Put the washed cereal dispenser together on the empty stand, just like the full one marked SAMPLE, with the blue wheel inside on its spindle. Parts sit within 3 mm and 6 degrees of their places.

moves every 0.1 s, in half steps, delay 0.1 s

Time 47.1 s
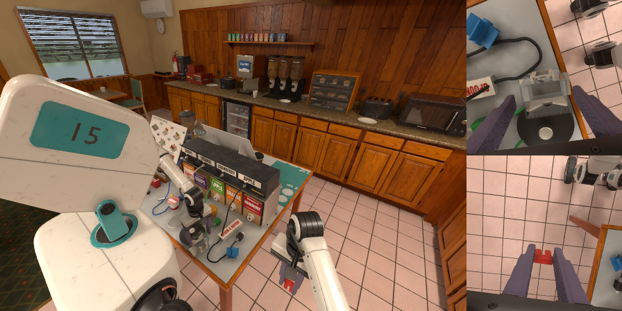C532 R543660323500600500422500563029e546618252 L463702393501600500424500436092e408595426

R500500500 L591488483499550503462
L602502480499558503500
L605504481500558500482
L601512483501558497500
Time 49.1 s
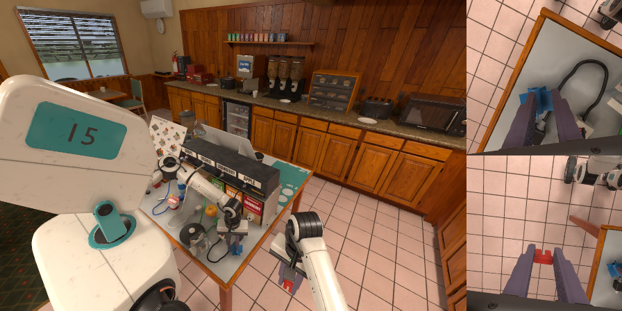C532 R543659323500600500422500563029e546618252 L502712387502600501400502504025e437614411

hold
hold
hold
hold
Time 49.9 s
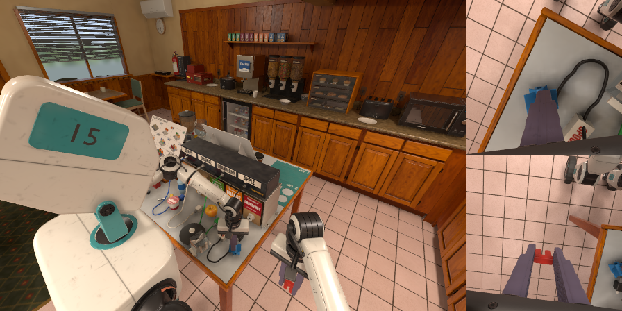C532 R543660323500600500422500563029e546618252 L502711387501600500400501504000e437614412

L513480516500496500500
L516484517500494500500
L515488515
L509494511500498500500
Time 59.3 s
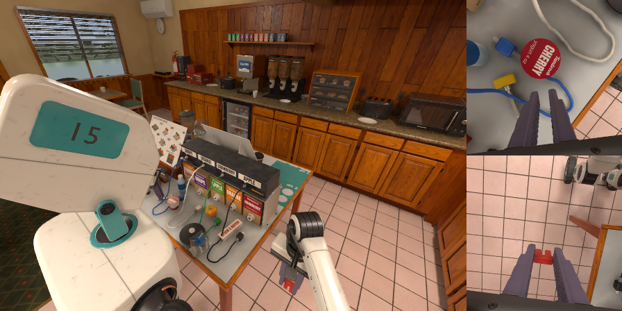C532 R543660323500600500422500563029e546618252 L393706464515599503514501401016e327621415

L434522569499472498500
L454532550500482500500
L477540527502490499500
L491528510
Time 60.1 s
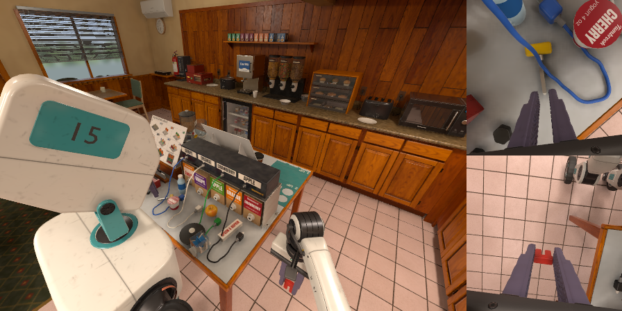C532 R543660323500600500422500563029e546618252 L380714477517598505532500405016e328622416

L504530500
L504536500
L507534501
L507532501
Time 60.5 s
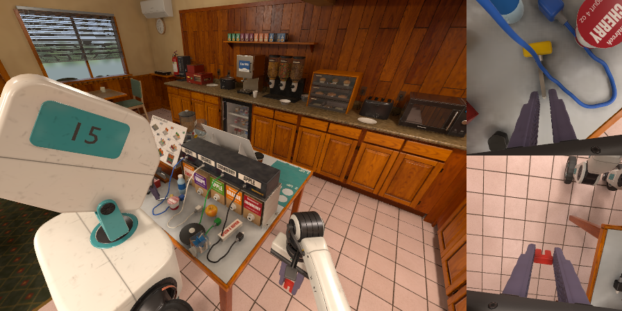C532 R543660323500600500422500563029e546618252 L382720477517598505532500405016e330622418

L505528502
L503516501
hold
hold
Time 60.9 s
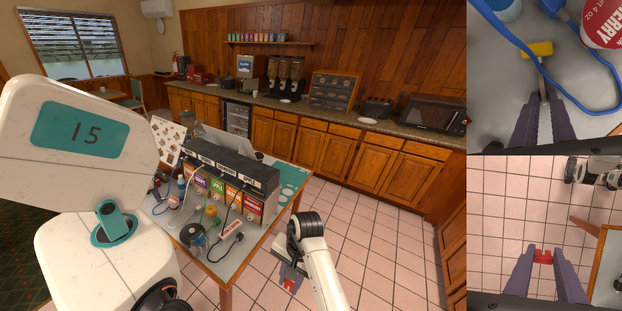C532 R543660323500600500422500563029e546618252 L382725478517598505532500405016e333623420

L500500500500500500484
hold
hold
hold
hold
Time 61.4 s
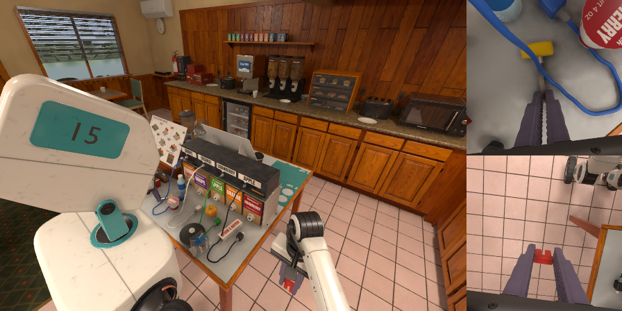C532 R543660323500600500422500563029e546618252 L382725478517598505532500405007e333623420

hold
L483498512
L469496524
L460496528
L455498528500502500500
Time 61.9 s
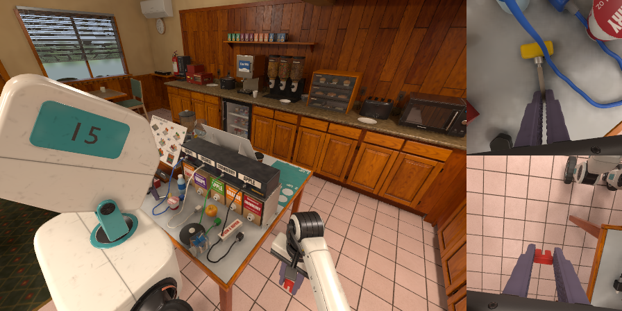C532 R543660323500600500422500563029e546618252 L378724481517598505532499405007e333623420

L451498517502512499500
L446498501503522501500
L445500489501528502500
L449500483500530500500
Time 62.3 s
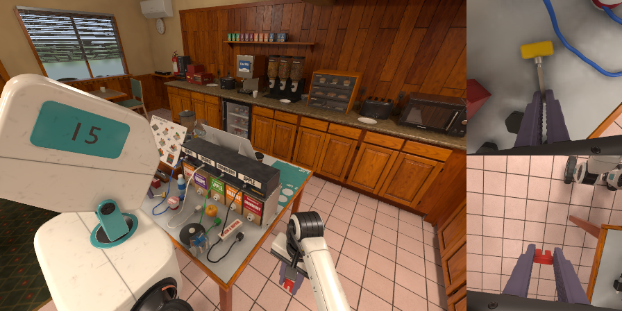C532 R543660323500600500422500563029e546618252 L367724483517598504520500402007e331624419

L455502482500528500500
L465506484500522500513
L482504493500512500500
hold
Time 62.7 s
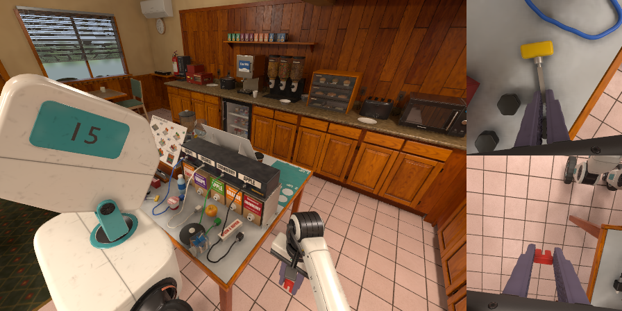C532 R543660323500600500422500563029e546618252 L358725480518598501502500400007e327624415

L500500500
hold
hold
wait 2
L504482500
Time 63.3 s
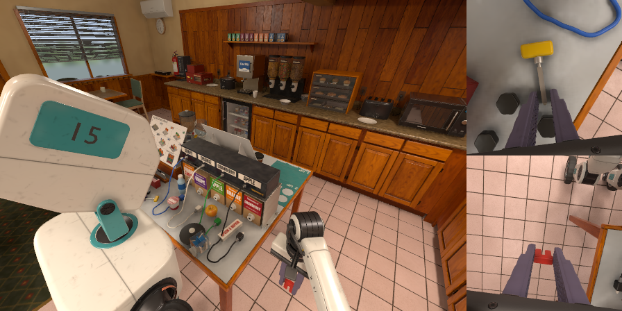C532 R543660323500600500422500563029e546618252 L358725480518598501501500400020e327624415

L511466500499500503523
L532470499499500509500
L553482501500500515540
L564490501499500518538
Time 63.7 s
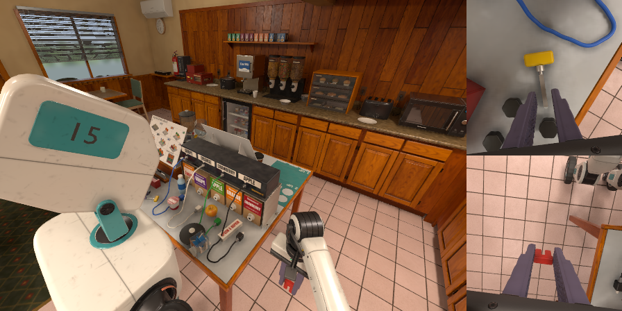C532 R543660323500600500422500563029e546618252 L363719480513599501501500400035e327623415

L563494499498500516528
L554496499499500513500
L542496502500500511500
L524498501
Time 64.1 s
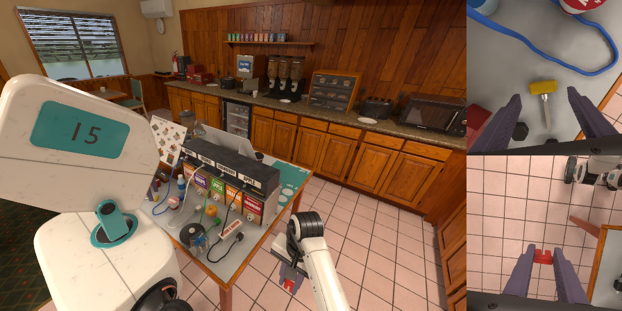C532 R543660323500600500422500563029e546618252 L375718480502600500502500400074e334623421

hold
L499502498500500500500
hold
L500500500
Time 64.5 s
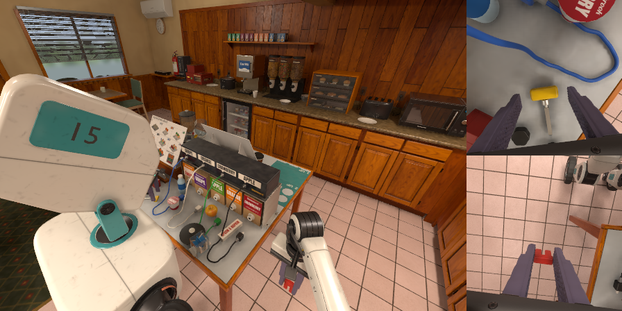C532 R543660323500600500422500563029e546618252 L377718480500600500502500400074e337623423

L498502501
Re498500501 L498514501e506496504
L500528500
L502534499
L499532498
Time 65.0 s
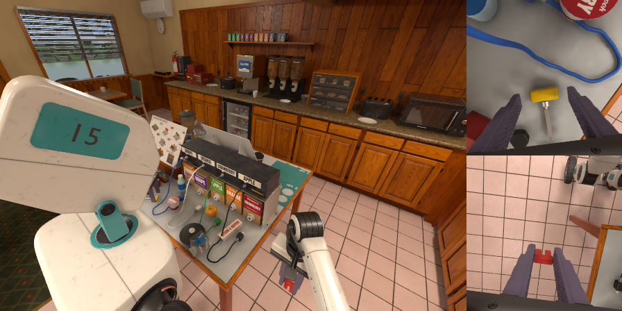C532 R543660323500600500422500563029e546618252 L377721480500600500501500400074e338623424

L498518501
L500506500
hold
L500500500500500500460
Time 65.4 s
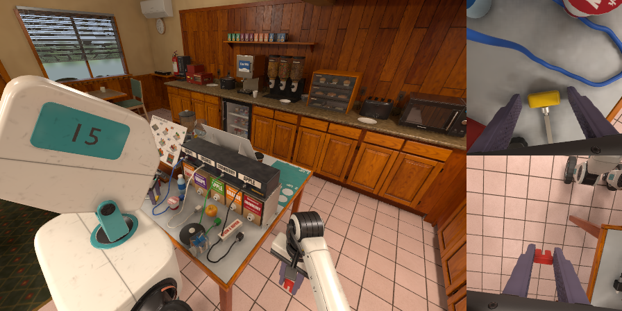C532 R543660323500600500422500563029e546618252 L377726480500600500502500400074e339624425

L500500500500500500460
L500500500500500500460
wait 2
L500500500500500500460
L500500500500500500490
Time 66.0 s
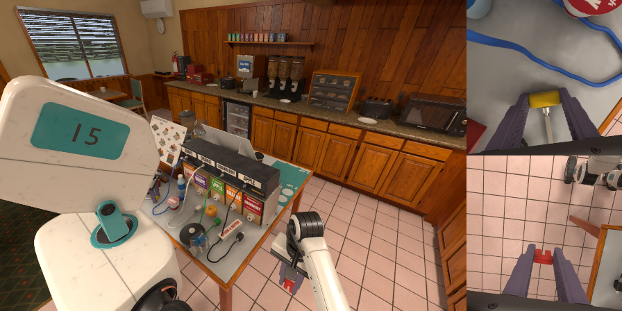C532 R543660323500600500422500563029e546618252 L377726480500600500502500400049e339624425

L500500500500500500490
L500500500500500500490
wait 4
L500472500
L505444496
L524434475500506500500
L544440451500512500500
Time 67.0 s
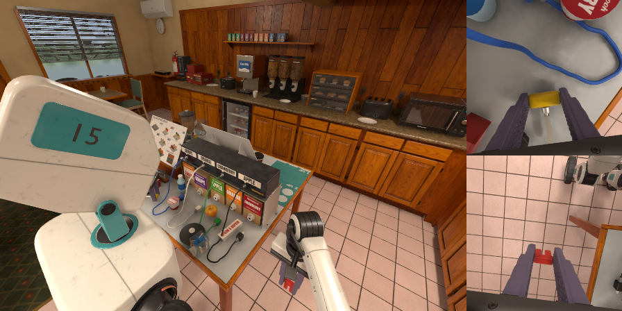C532 R543660323500600500422500563029e546618252 L378720479500600500502500400049e337622423

L560448437498514501500
L566456431498514501500
L569464427498514501500
L570470425498514501500
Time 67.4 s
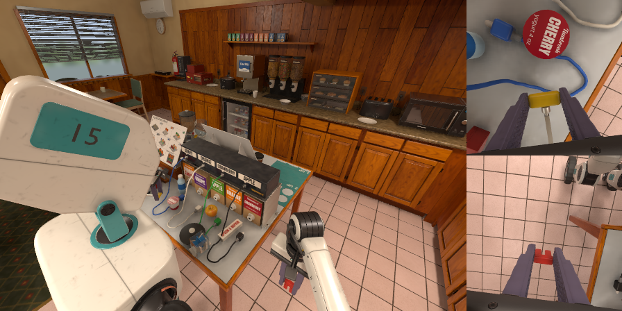C532 R543660323500600500422500563029e546618252 L390708467500600501492501400049e333621421

L572476424497516499500e521486513
L574484423497516499500e528484519
L574488423499514498500e535486522
L574492423500514500500
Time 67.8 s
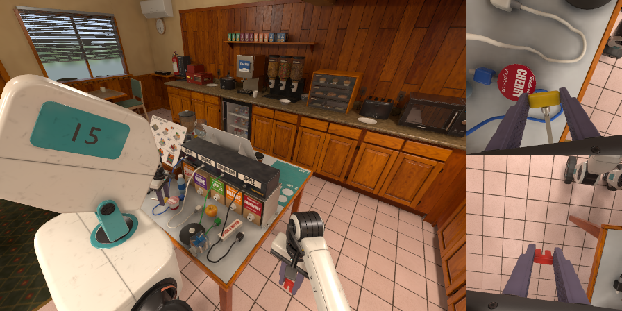C532 R543660323500600500422500563029e546617252 L405702450500600500480500402049e337618423

L574490423497516499500
L574490423497516499500
L571490422499514498500
L572490424500514500500e574480527
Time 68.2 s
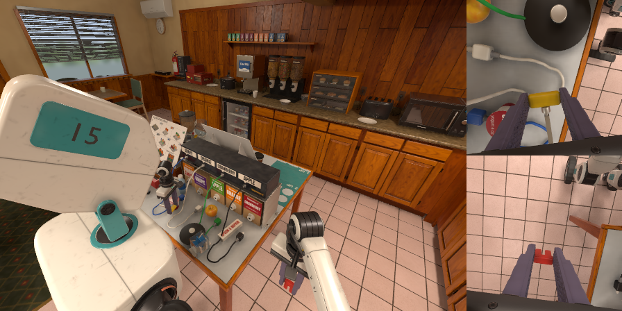C532 R543660323500600500422500563029e546617252 L421700434500600500469500405049e349616429

L574488423498516501500
L574488423497516499500
L574490423499514498500
L574490423499514498500
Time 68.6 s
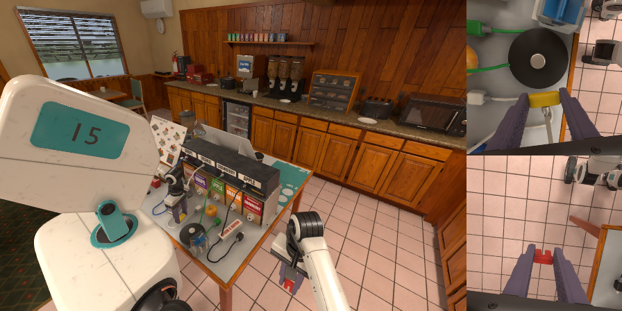C532 R543660323500600500422500563029e546617252 L438698417499600500459500409049e367612435

L574492423499516498500e604488499
L574494423499516498500e603490493
L574496423499514498500e606492483
L574498423500514500500e604500478
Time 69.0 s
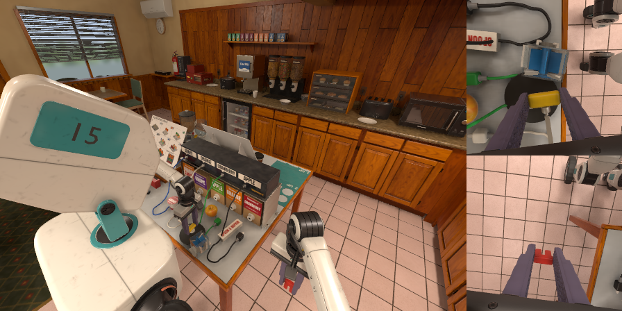C532 R543660323500600500422500563029e546617252 L454696400500600500448500414049e390610435

L575498425499516498500e599506471
L574500423499516498500e595506464
L574502423499514498500e592504456
L572506424499514498500
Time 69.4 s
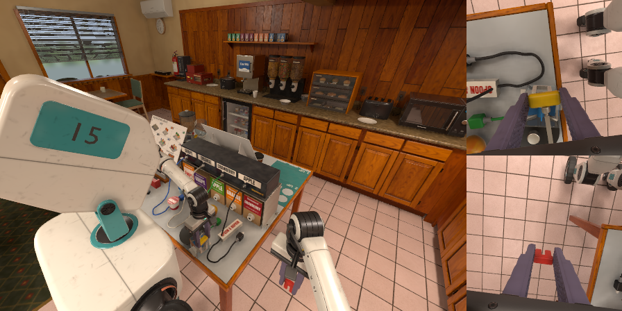C532 R543660323500600500422500563029e546617252 L470696383500600500439500421049e413610428

L566526431499516498500
L556550443499518498500
L537566465499516498500
L516568487499512498500
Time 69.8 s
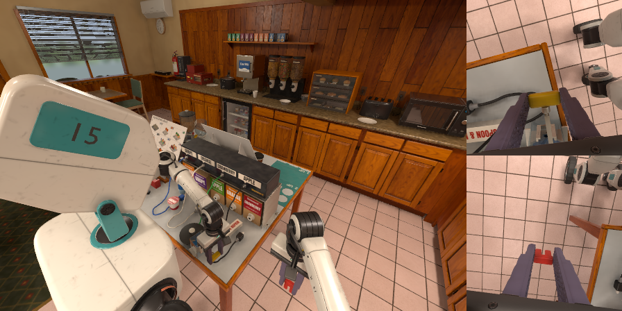C532 R543660323500600500422500563029e546617252 L484702368499600500430499429049e431615417

L493548509499508498500
L476522525
L481506521
L493502509
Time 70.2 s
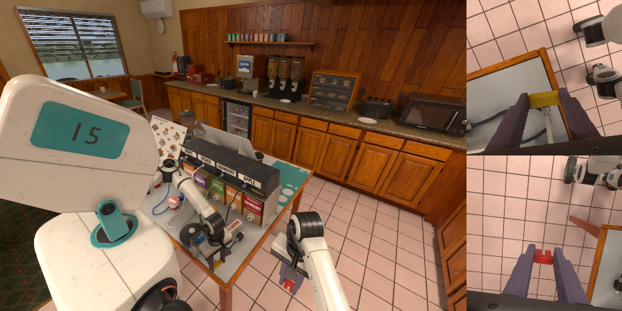C532 R543660323500600500422500563029e546617252 L484712368500600500426500433049e432621417

hold
hold
L494500507502500499500
L490500513
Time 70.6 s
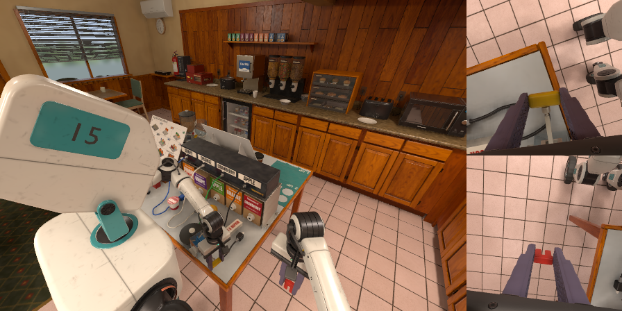C532 R543660323500600500422500563029e546617252 L483713369500600500426500433049e431621418

L489500515502498499500
L488500514
L488498514
L489498511
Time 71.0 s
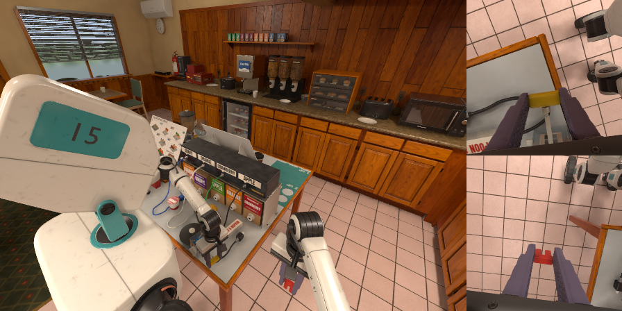C532 R543660323500600500422500563029e546617252 L481713372501600501426501433049e428620420

L494500507
hold
hold
hold
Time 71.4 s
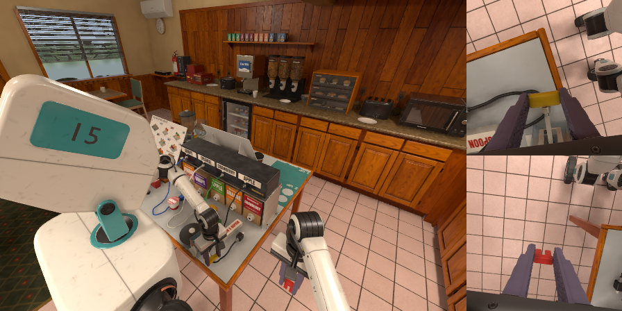C532 R543660323500600500422500563029e546617252 L480712374501600501426501432049e427620421

L489500511
L481500521
L476500525
L476500525
